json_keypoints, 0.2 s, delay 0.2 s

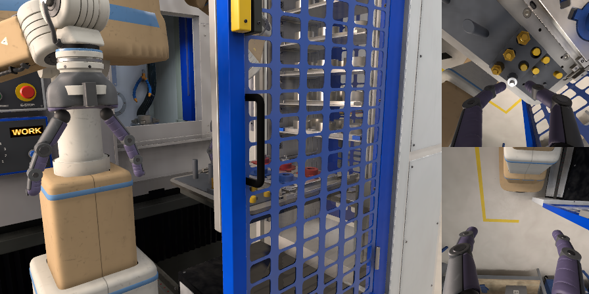R 339 -65 183, 0 0 -100, 0 100 0, 126, tips 0 -74 146, 0 74 147. L 92 371 89, 0 -1 -100, 71 71 0, 32, tips 0 25 146, 0 -24 146. Base. Camera 833 -187 304, -80 58 -17, 59 81 -2
{"right": {"points": [339.8, -64.8, 303.5, 339.5, -137.9, 183.5, 339.4, 8.2, 183.4], "thumb": [0.0, -74.4, 146.1], "index": [0.0, 73.6, 146.7]}, "left": {"points": [91.5, 371.8, 209.2, 110.2, 389.2, 89.1, 73.5, 352.8, 89.2], "thumb": [0.0, 24.7, 146.3], "index": [0.0, -23.6, 146.4]}, "base": [0.0, 0.0, 0.000]}

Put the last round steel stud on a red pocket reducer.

{"right": {"points": [340.2, -64.8, 303.4, 339.9, -137.9, 183.4, 339.7, 8.2, 183.4]}, "left": {"points": [94.2, 358.0, 199.3, 112.2, 376.6, 79.3, 75.7, 339.9, 79.3], "thumb": [0.0, 25.5, 146.0], "index": [0.0, -23.8, 147.1]}, "base": [0.0, 0.1, 0.000]}
